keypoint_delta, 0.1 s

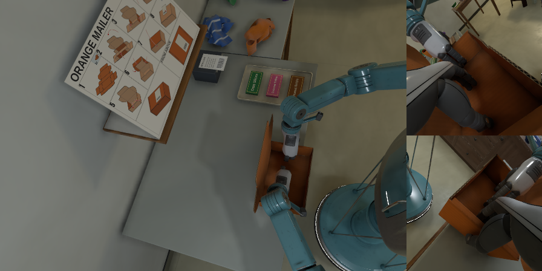R 133 1098 421, 6 97 22, -26 23 -94, 4, tips 15 38 121, 20 57 122, 4 58 121. L 88 1110 286, 0 100 1, -26 1 -97, 71, tips 15 -1 124, 21 -88 126, 4 -87 125. Base. Camera 1906, -17 89 41, 98 18 0

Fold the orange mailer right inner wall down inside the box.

R499498500499501495501499503t504527487i500482493m501493499 L501509499499498493502500502t501500500i500499500m500495501 B500500500
